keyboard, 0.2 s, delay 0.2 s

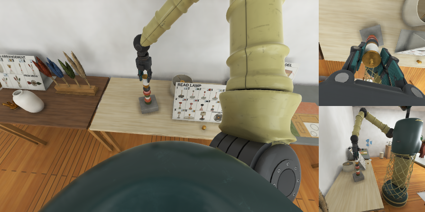R -91 596 647, -1 100 0, 96 1 -28, 40. Base. Head -30 55. Camera 919, 0 82 57, 100 0 0

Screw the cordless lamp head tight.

> e23 x7
